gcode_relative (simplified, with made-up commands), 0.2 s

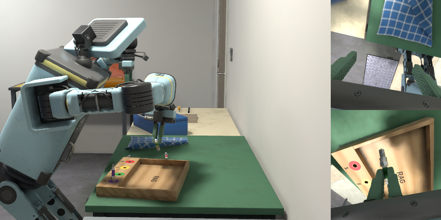R 418 -119 124, -12 -17 -98, 97 -24 -8, 9. L 255 386 270, 0 0 -100, 0 -100 0, 110. Base. Camera 506 -1806 557, -3 98 -18, 100 3 0

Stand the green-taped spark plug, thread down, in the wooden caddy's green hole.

T1 G91 G1 X-22.5 Y-25.7 Z4.9 A-7.5 B1.9 C-1.4 S0.0
